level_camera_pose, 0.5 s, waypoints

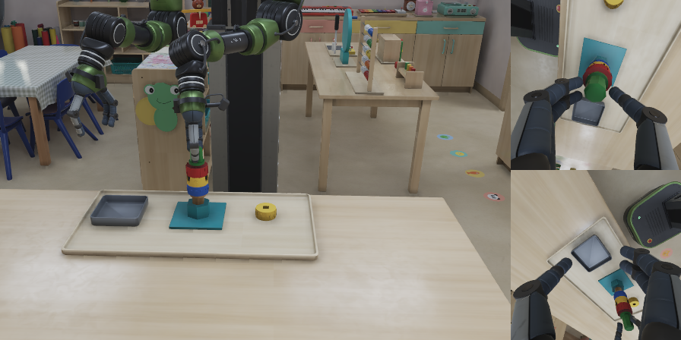R -398 447 1229, 0 100 0, 53 0 85, 70, tips 0 -44 146, 12 43 147, -12 43 147. L -142 483 1156, 0 100 8, 11 8 -99, 38, tips 0 28 146, 12 -27 147, -12 -27 147. Base. Camera 671, 0 42 91, 100 -1 0
R400612557500600500553500585070t500500500i500500500m500500500 L464621539500600508511508401038t500500500i500500500m500500500 B500500500

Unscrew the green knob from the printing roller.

Rt500501500 L465621539501600507492507401038
